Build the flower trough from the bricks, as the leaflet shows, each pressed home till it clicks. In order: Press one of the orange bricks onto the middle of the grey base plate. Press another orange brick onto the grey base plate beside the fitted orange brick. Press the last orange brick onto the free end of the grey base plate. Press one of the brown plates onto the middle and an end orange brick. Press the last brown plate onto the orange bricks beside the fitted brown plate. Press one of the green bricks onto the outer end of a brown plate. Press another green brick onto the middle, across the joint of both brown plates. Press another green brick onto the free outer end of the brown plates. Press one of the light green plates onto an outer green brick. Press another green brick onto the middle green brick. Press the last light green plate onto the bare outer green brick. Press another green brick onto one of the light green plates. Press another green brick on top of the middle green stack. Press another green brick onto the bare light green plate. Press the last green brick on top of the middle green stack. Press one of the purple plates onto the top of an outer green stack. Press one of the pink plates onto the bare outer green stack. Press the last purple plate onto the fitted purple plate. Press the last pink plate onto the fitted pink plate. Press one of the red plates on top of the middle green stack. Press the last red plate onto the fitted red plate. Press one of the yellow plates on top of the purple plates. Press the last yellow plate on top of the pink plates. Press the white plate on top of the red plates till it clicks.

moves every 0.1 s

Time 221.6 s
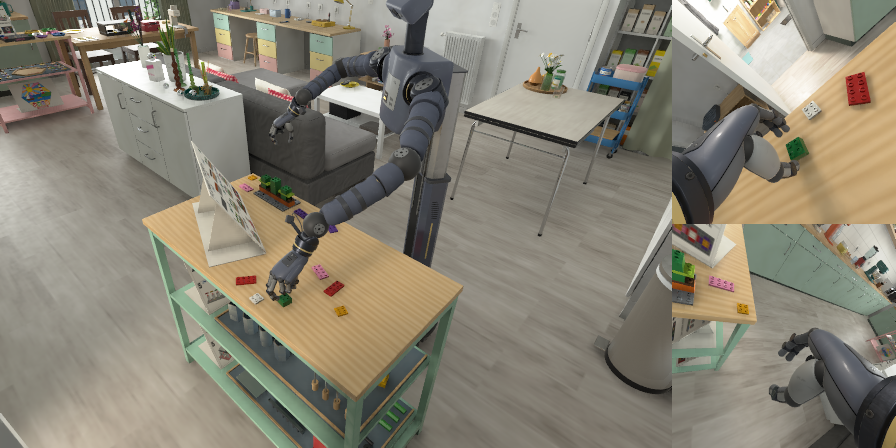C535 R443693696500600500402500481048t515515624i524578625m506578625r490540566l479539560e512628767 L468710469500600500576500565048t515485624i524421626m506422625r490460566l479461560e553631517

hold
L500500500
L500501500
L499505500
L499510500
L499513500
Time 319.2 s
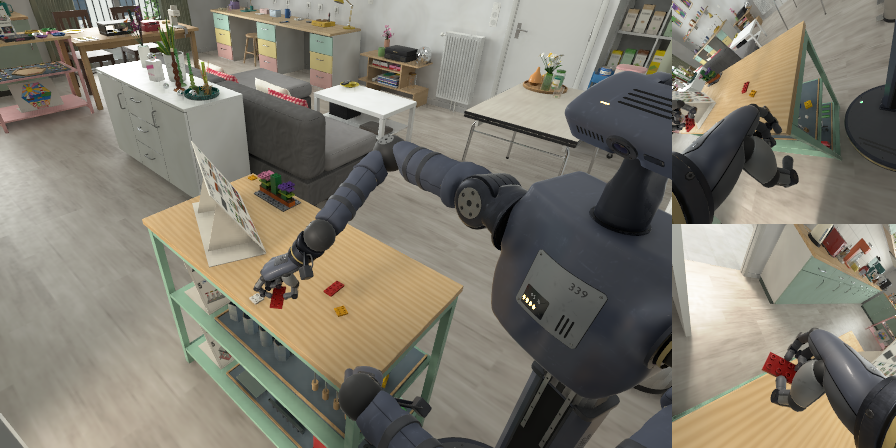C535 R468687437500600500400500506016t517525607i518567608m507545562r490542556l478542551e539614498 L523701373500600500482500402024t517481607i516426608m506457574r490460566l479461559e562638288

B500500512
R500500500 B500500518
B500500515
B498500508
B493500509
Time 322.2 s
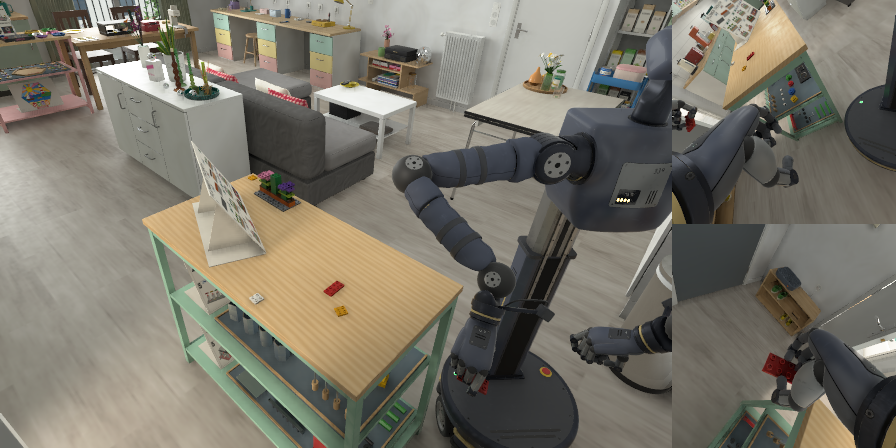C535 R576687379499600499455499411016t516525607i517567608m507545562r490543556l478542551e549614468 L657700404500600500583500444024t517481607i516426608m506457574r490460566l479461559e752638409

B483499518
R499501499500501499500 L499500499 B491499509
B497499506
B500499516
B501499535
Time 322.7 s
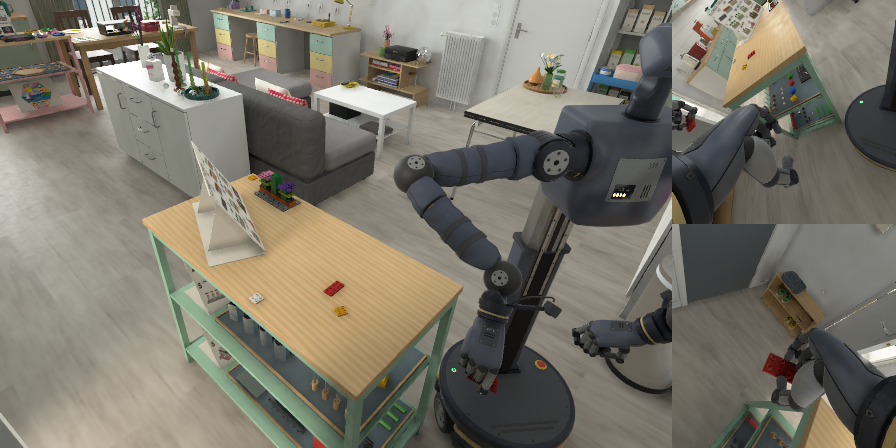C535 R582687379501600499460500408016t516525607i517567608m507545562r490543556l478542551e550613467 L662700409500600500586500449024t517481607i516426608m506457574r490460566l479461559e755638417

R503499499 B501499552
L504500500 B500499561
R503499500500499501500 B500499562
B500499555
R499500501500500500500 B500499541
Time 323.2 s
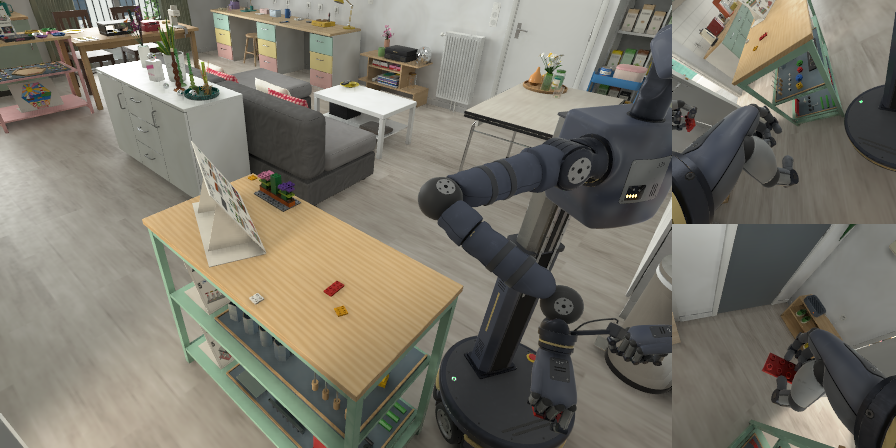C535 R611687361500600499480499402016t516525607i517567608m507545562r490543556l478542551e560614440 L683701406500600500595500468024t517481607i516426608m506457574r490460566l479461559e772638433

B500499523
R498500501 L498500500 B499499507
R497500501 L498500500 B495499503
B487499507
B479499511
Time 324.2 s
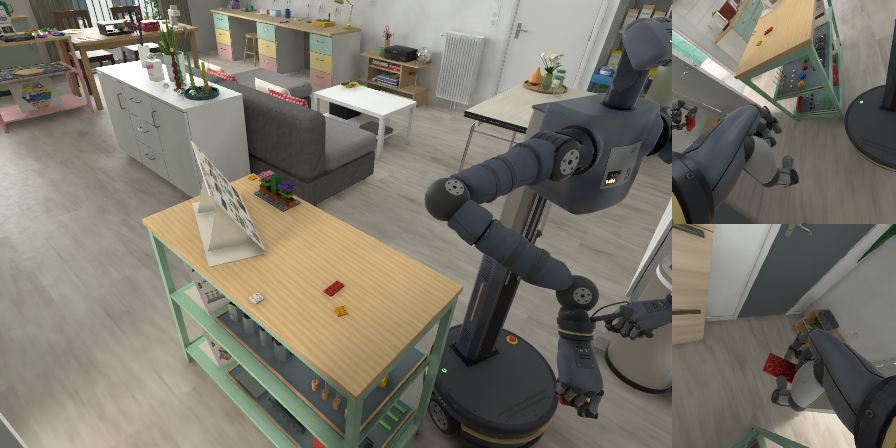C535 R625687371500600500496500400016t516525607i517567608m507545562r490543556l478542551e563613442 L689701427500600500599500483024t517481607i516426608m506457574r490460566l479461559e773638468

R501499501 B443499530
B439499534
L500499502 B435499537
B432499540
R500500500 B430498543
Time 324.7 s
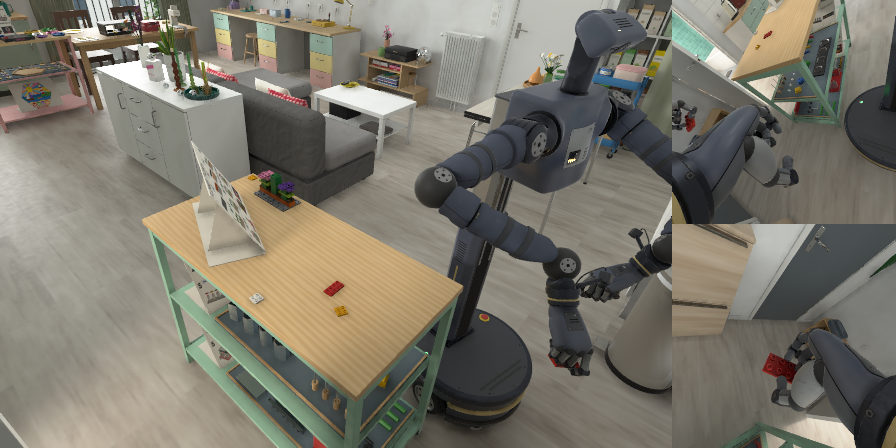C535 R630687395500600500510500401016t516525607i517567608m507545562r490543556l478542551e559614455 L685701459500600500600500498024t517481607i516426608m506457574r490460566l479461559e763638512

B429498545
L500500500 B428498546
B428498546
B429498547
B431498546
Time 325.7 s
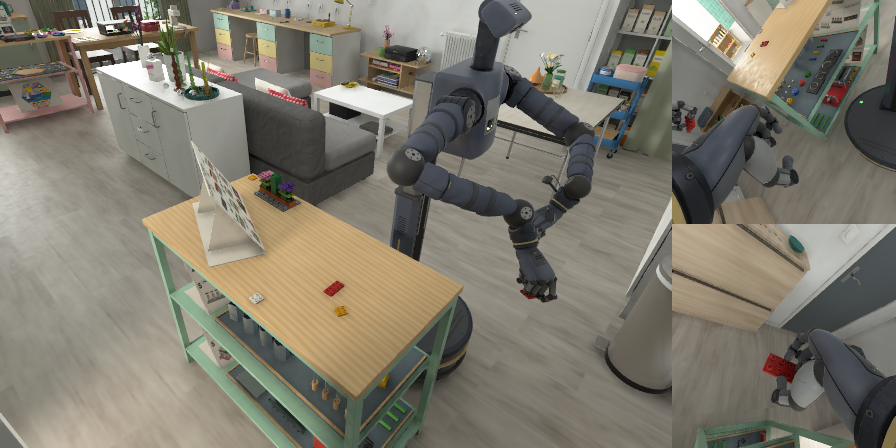C535 R633687447500600499542499409016t516525607i517567608m507545562r490543556l478542551e546614480 L664700526500600500595500531024t517481607i516426608m506457574r490460566l479461559e720638600

R500500499 B455499530
B461499527
R501501499 B467499523
B474500517
R500501499 B481500512
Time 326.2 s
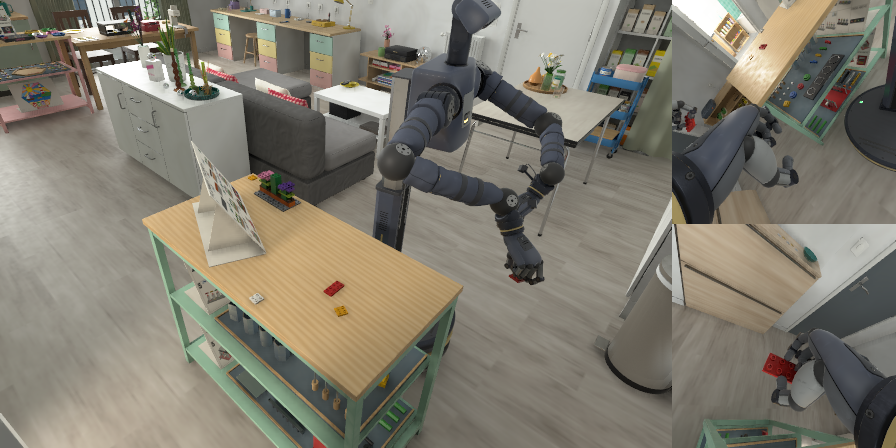C535 R631687461501600499550499414016t516525607i517567608m507545562r490543556l478542551e541614486 L654700542500600500592500539024t517481607i516426608m506457574r490460566l479461559e703638622

B488500508
hold
L501501499 B499500499
B500500494
B500500487
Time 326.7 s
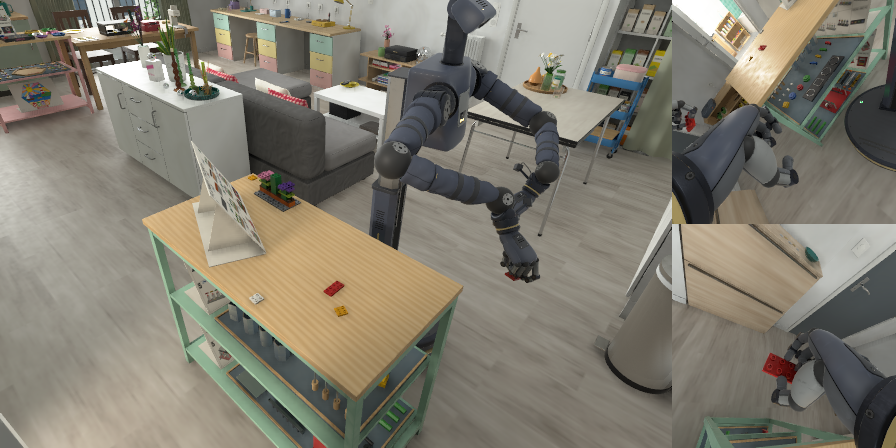C535 R629687462500600500551500414016t516525607i517567608m507545562r490543556l478542551e539613487 L652701544500600500592500540024t517481607i516426608m506457574r490460566l479461559e700638624

B500500481
B500500475
R498500500 B500500470
R499500500 L500500499 B500500464
B500500459
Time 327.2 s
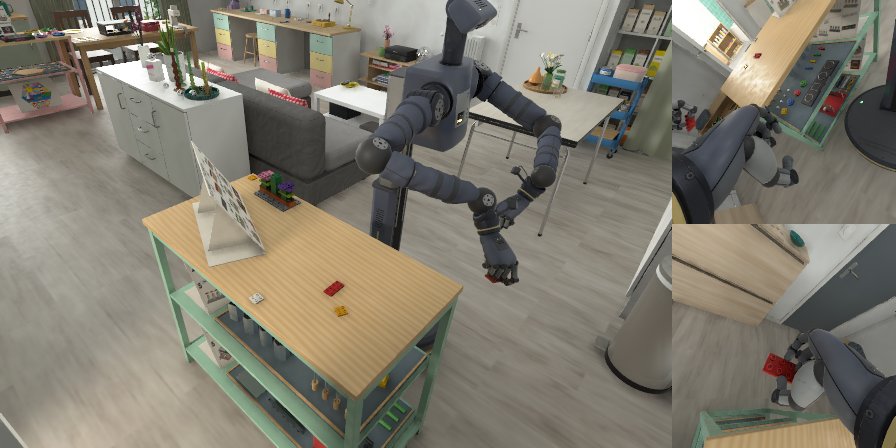C535 R613687459500600500542499409016t516525607i517567608m507545562r490543556l478542551e526613493 L644701538500600500595500530024t517481607i516426608m506457574r490460566l479461559e700638613

B500500455
B500500450
R499500500500501500500 B500500445
L499500500 B500500441
B500500437
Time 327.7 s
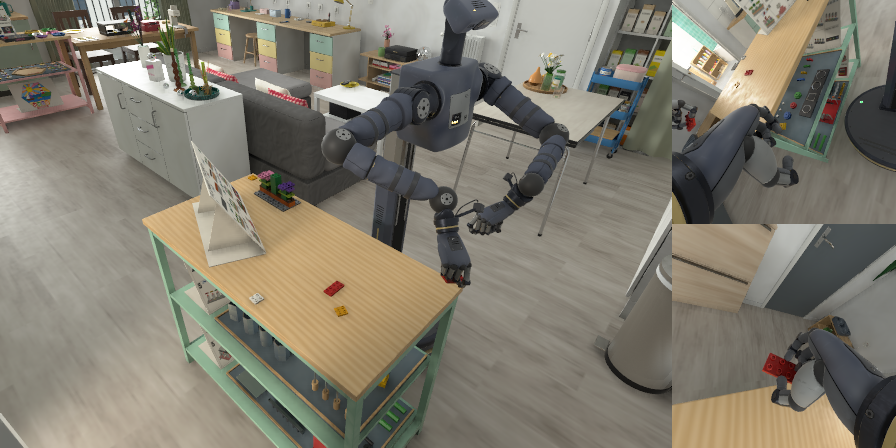C535 R585687457500600500525500403016t516525607i517567608m507545562r490543556l478542551e503613508 L629701529500600500599500514024t517481607i516426608m506457574r490460566l479461559e697638591

B500500433
R499499501 B500500429
B500500426
B500500424
B500500422
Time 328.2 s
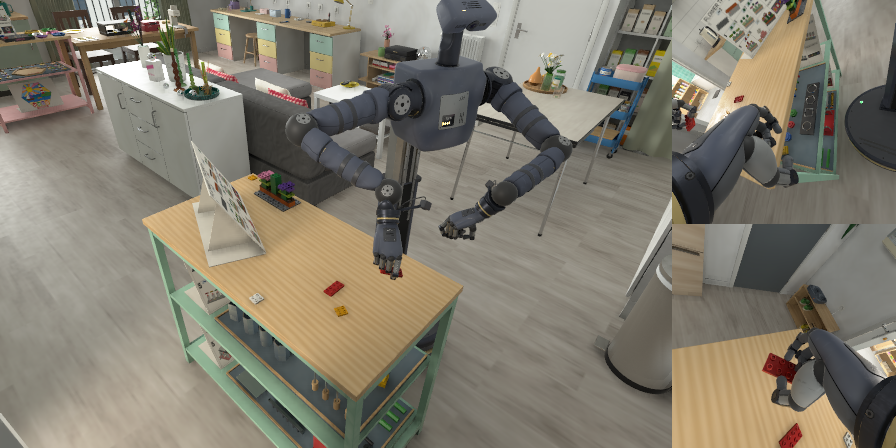C535 R543687464500600500499500400016t516525607i517567608m507545562r490543556l478542551e476613535 L605701522500600500599500487024t517481607i516426608m506457574r490460566l479461559e686638563

B500500419
B500500417
B500500415
B500500414
B500500413
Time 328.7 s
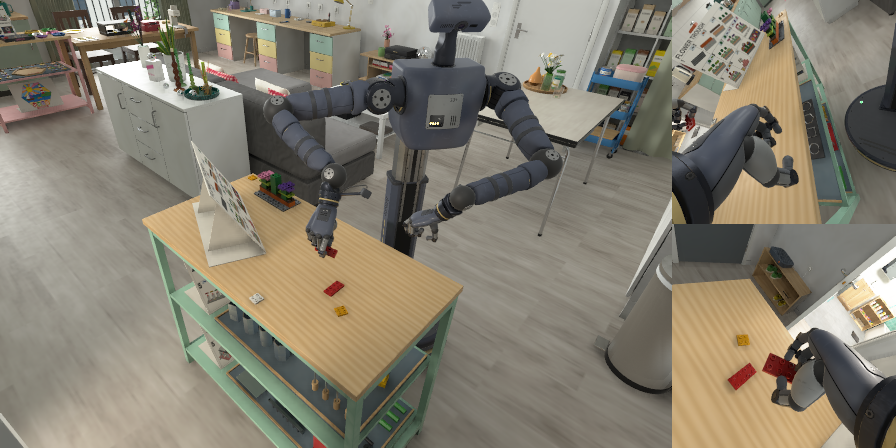C535 R494687488500600500465500406016t516525607i517567608m507545562r490543556l478542551e456613574 L571701522500600500589500455024t517481607i516426608m506457574r490460566l479461559e664638536

B500500413
B500500413
B499500414
B499500415
B500500416
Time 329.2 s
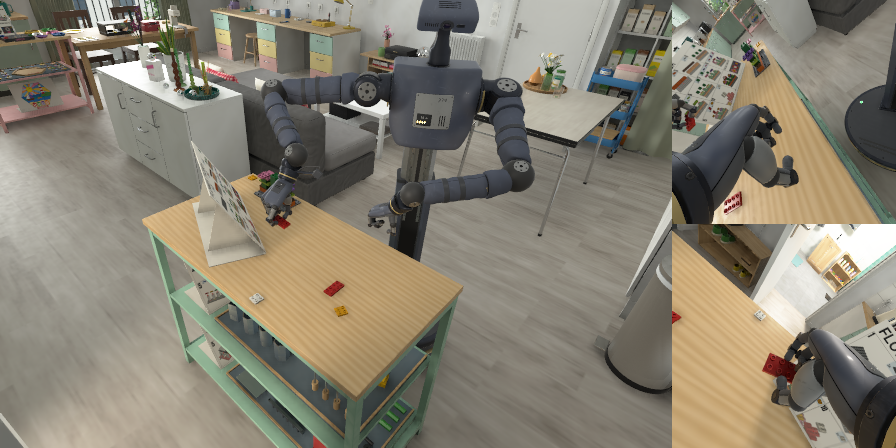C535 R460687521500600500440500420016t516525607i517567608m507545562r490543556l478542551e449612619 L544701531500600500572500431024t517481607i516426608m506457574r490460566l479461559e634638516

B500500417
B500500419
B500500421
B500500424
B500500427
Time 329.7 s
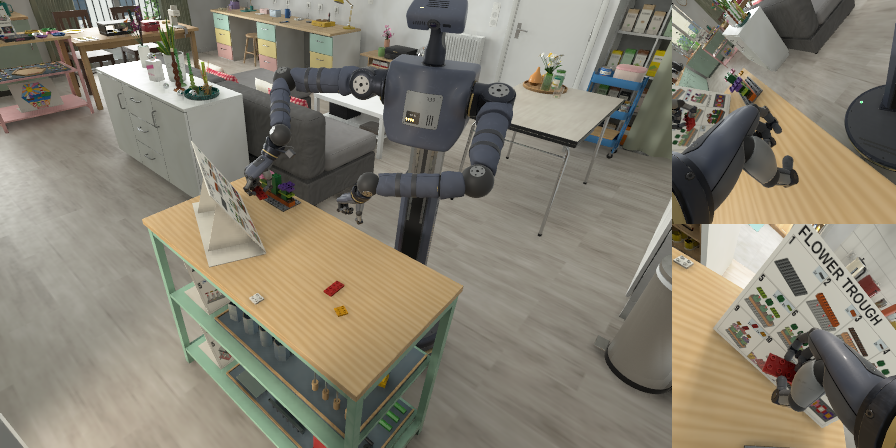C535 R437687565500600500418500442016t516525607i517567608m507545562r490543556l478542551e455612660 L520701549500600500548500412024t517481607i516426608m506457574r490460566l479461559e601638508

B500500430
B500500433
B500500437
B500500442
B500500446
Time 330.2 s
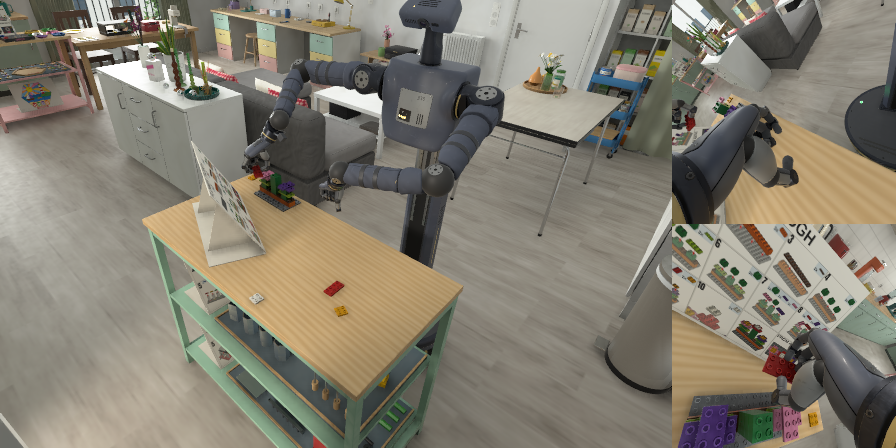C535 R428687605500600500406500465016t516525607i517567608m507545562r490543556l478542551e470612692 L505701569500600500524500403024t517481607i516426608m506457574r490460566l479461559e574638508

R500500499 B500500451
B500500456
B500500461
B500500465
R501499499 B500500470
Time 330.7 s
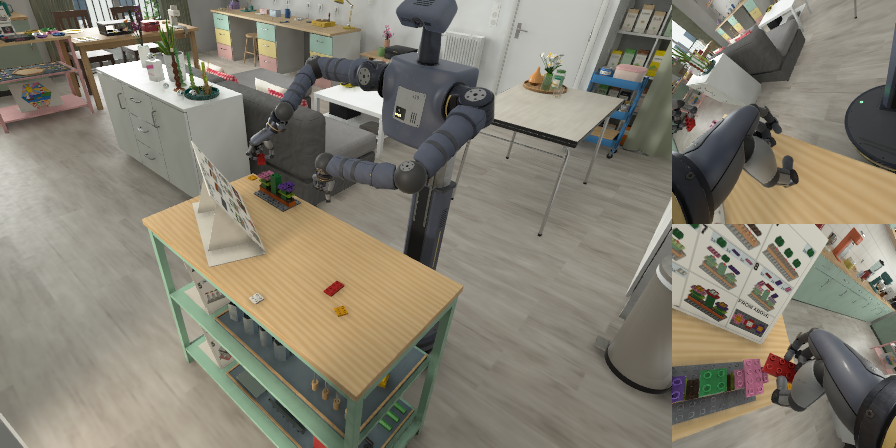C535 R429687634500600500402500482016t516525607i517567608m507545562r490543556l478542551e483613710 L497701585500600500506500400024t517481607i516426608m506457574r490460566l479461559e556638512

L501499499 B500500476
B500500482
R500500498 L500500498 B500500488
B500500493
hold
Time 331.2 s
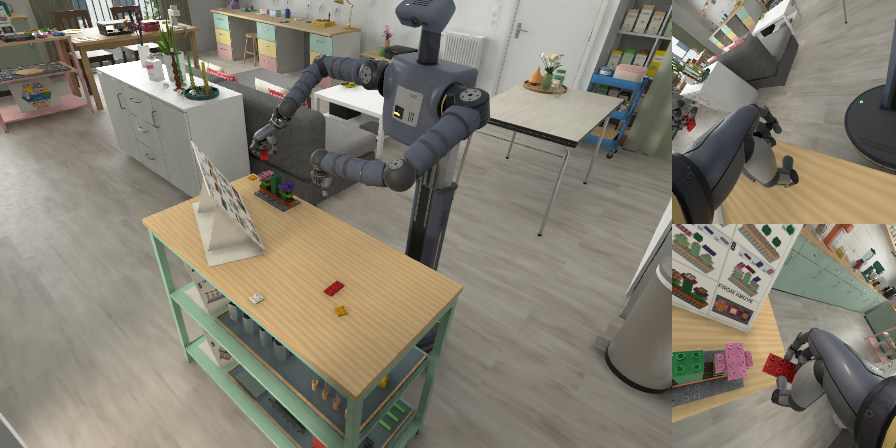C535 R430687644500600500401500488016t516525607i517567608m507545562r490543556l478542551e489614716 L495701590500600500500500400024t517481607i516426608m506457574r490460566l479461559e550638514

hold
hold
R504498494500497500500 L501501491500499500500
R507497488500494500500 L501502480500498500500
R511498483500490500500 L502504468500494500500
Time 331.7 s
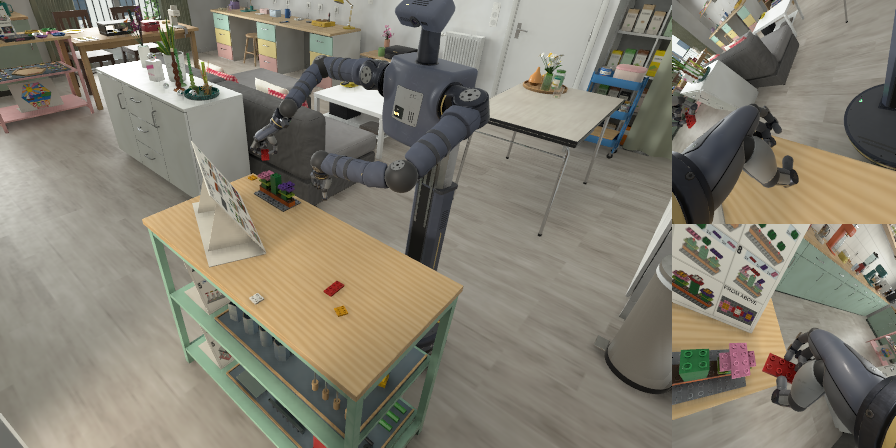C535 R431687642500600500401500484016t516525607i517567608m507545562r490543556l478542551e489614716 L496701586500600500501500400024t517481607i516426608m506457574r490460566l479461559e552638512

R514499479500487500500 L503506458500490500500
R516501476500484500500 L503507451500488500500
R516502475500482500500 L503508447500486500500e530497473
R514504475500481500500 L503509446500484500500e531496475
R511504476500481500500 L504509446500484500500e532498478
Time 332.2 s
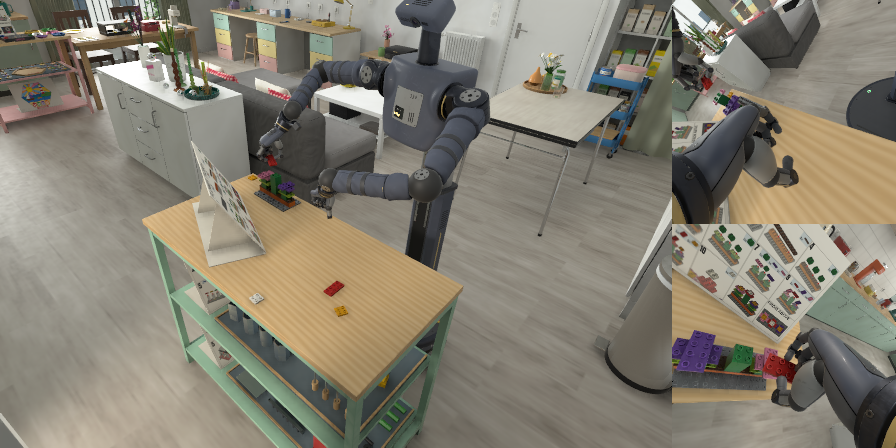C535 R439687629500600500410500455016t516525607i517567608m507545562r490543556l478542551e488620715 L498705560500600500525500403024t517481607i516426608m506457574r490460566l479461559e567638498

R510503477500481500500 L504509446500484500500e532499481
R510504478500482500500 L504508446500483500500e529498484
R508504479499484500500 L503507446500484500500
R506504481499487500500 L504508445500484500500
R503508487500492499500 L504509445500485500500
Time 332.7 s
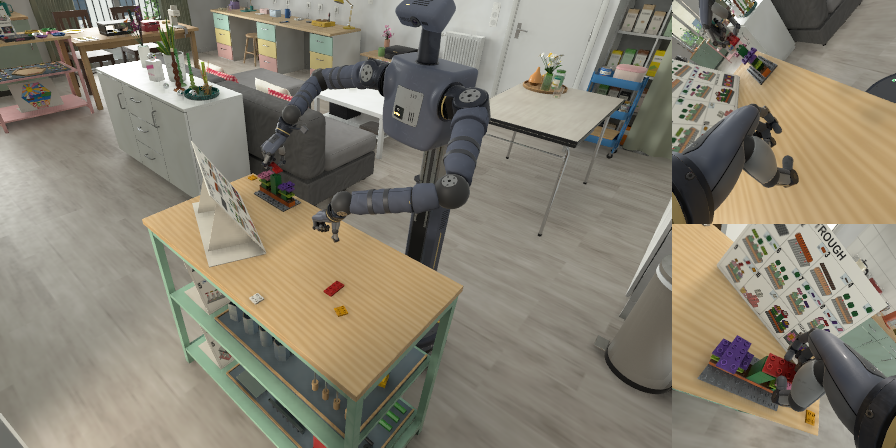C535 R444689618499600500427499432016t516525607i517567608m507545562r490543556l478542551e487628711 L500709534500600500550501414024t517481607i516426608m506457574r490460566l479461559e583637490

R501511492 L504507446500486500500
R500508497 L504507446499488500500e514497494
L503507446499489500500
L503506445500490500500
R500500500 L504506447500492500500
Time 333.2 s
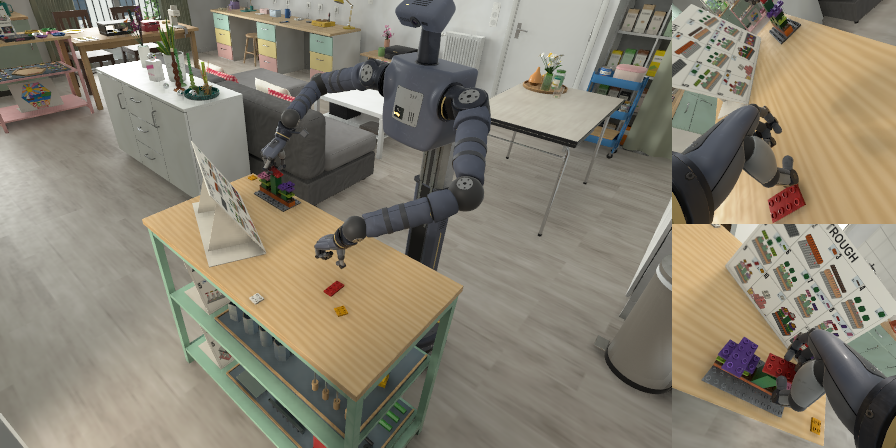C535 R444693616500600500430500428016t516525607i517567608m507545562r490543556l478542551e486631709 L503713501500600500571500429024t517481607i516426608m506457574r490460566l479461559e591638488

L503505451500494500500
L502506459500496500500
L501508474499498500500
L501510489499499500500
L501506497
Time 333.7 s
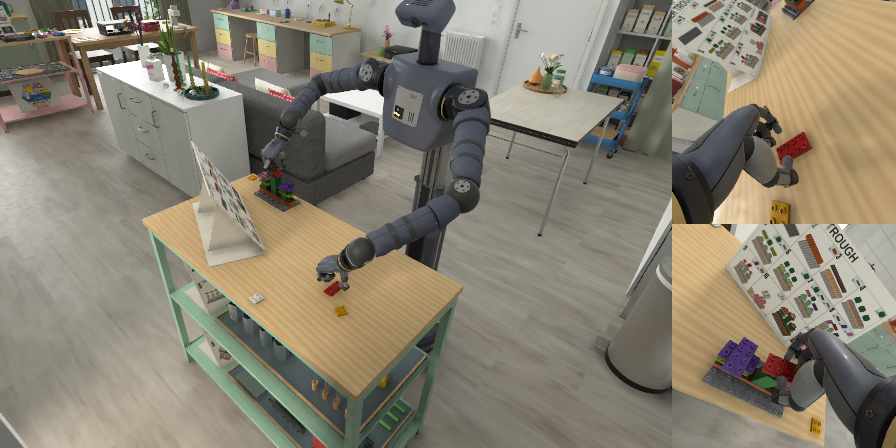C535 R444693615500600500430500428016t516525607i517567608m507545562r490543556l478542551e486631709 L504717483500600500576500434024t517481607i516426608m506457574r490460566l479461559e589640490

hold
L499500501
hold
L500500500
R500501500497500497500
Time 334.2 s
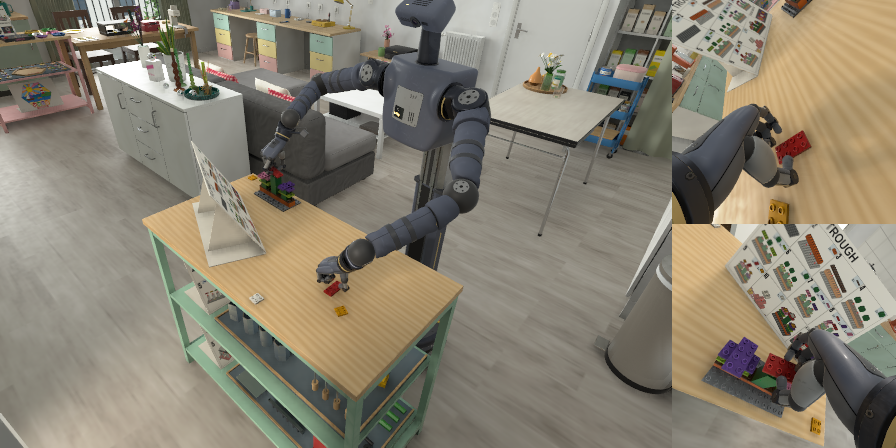C535 R444693615500600500430500428016t516525607i517567608m507545562r490543556l478542551e486631709 L504718483500600500576500435024t517481607i516426608m506457574r490460566l479461559e589640490

R500502501493501494500
R500502502492501492500
R500502501492501492500
R499502501492501492500
R499502501492501492500
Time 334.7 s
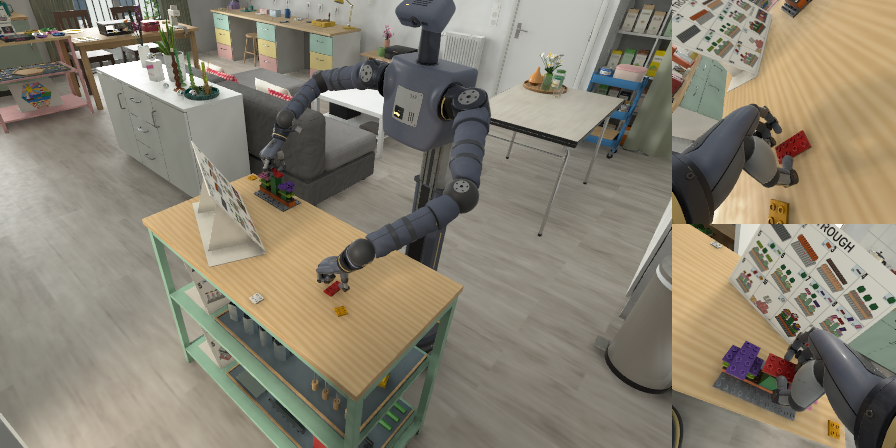C535 R445694615514598486429500429016t516525607i517567608m507545562r490543556l478542551e487628711 L504718483500600500576500435024t517481607i516426608m506457574r490460566l479461559e589640490

hold
hold
R500500500500501500500
hold
R501500500500500500500
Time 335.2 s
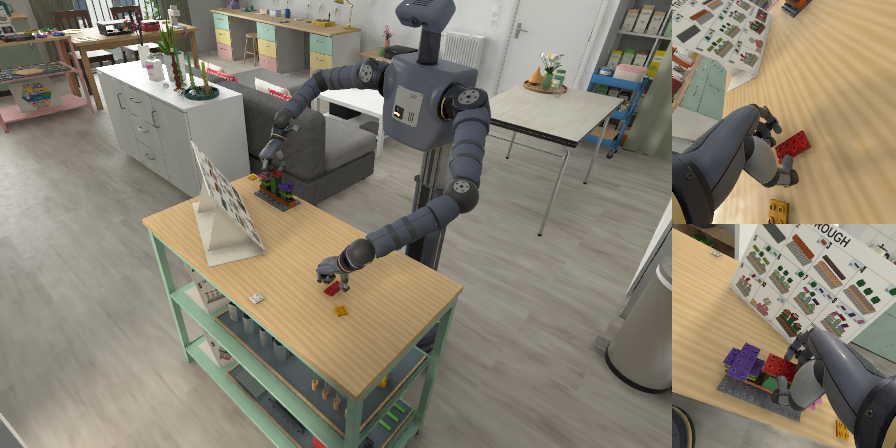C535 R445694615518597482428500430016t516525607i517567608m507545562r490543556l478542551e487628711 L504718483500600500576500435024t517481607i516426608m506457574r490460566l479461559e589640490

hold
R500500500500500499500
R500500500499500499500
R500501499
R500502500
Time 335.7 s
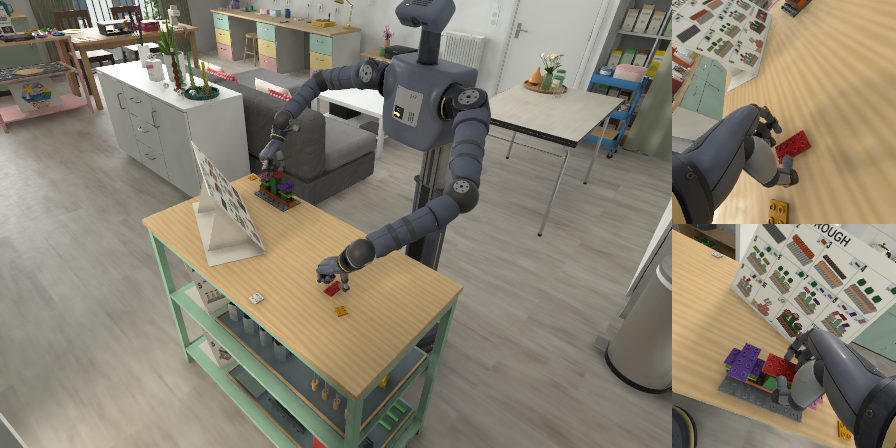C535 R445694615519596482429500430016t516525607i517567608m507545562r490543556l478542551e487628711 L504718483500600500576500435024t517481607i516426608m506457574r490460566l479461559e589640490

hold
R500501501
hold
R500501500
R500502500
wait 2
Rt500505498i501493498
R500500500t500500501i500499500
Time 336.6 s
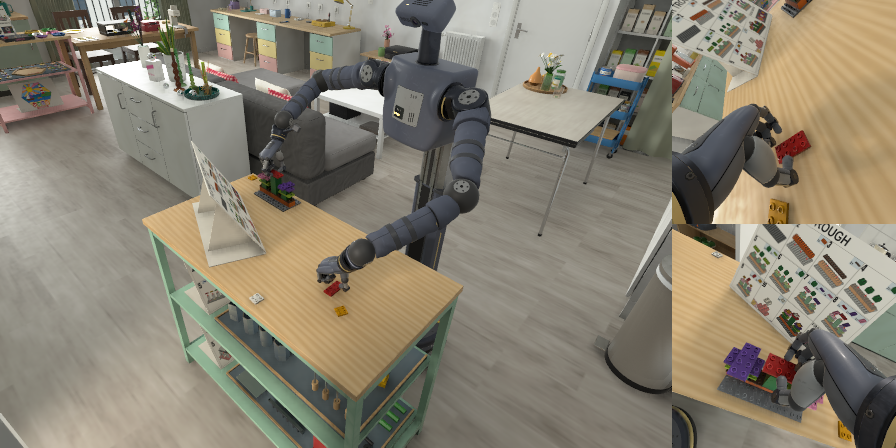C535 R445695615519597481429500430016t516525607i517567608m507545562r490543556l478542551e487628711 L504718483500600500576500435024t517481607i516426608m506457574r490460566l479461559e589640490

R500499500t500498500i500501500
R500496500t500497500i500503500
R500493500t499496500i499504500
R500491500t500498500i500504500m500499503r500499502l500499501
R501493500m500499507r500498506l500500503
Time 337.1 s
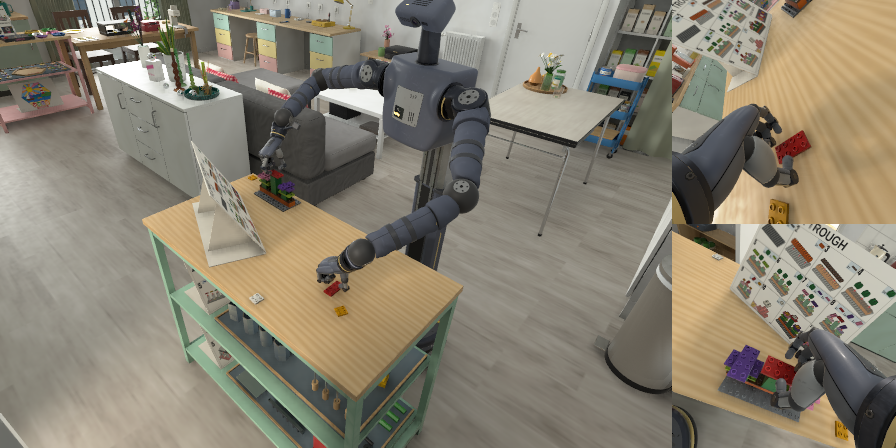C535 R445692615519596482429500430021t516521607i517572608m507544564r490542557l478541552e487627712 L504718483500600500576500435024t517481607i516426608m506457574r490460566l479461559e589640490

Ri500501499m500498507r500499504l500499503
R500500500m500500506r500499503l501497504
Rm500500505r500499505l501498504
Rl501499504
Rr500500504
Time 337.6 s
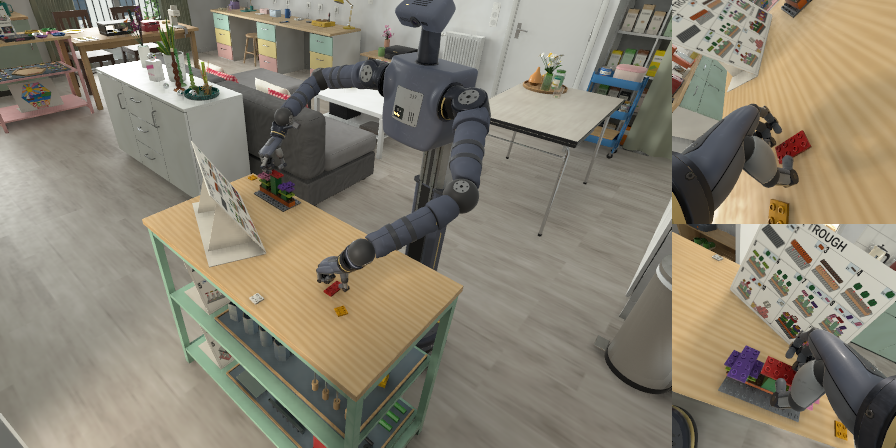C535 R445692615519596482429500430021t516521607i517572607m507543573r490540565l479539558e487626712 L504718483500600500576500435024t517481607i516426608m506457574r490460566l479461559e589640490

Rt501505499i500495500m499500501l500500502
R500499500
Rt501504500i501495500
Rt500502500i500495500
Ri500495500
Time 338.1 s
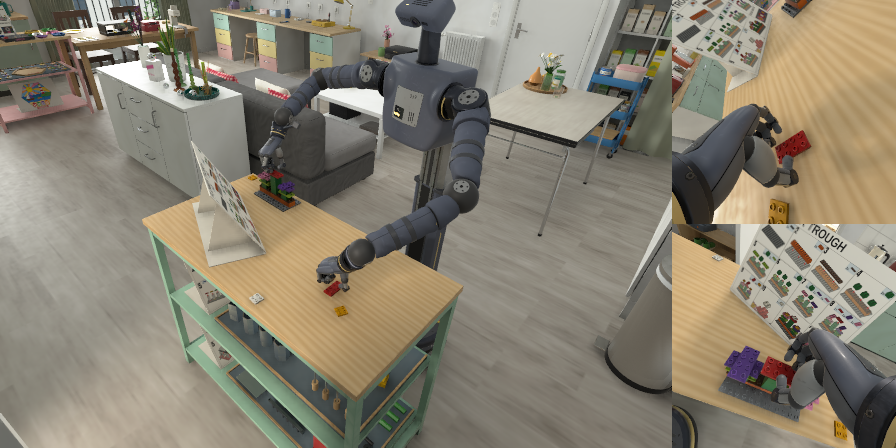C535 R445691615519596482429500430013t517526606i517566608m506543574r490540566l479539559e487626712 L504718483500600500576500435024t517481607i516426608m506457574r490460566l479461559e589640490

R500501500t500502500i500495500
R500503500t501503500i501495500
R500505501t501504500i501495500
R500507501t500504500i500495500
R500509501t500504500i500495500
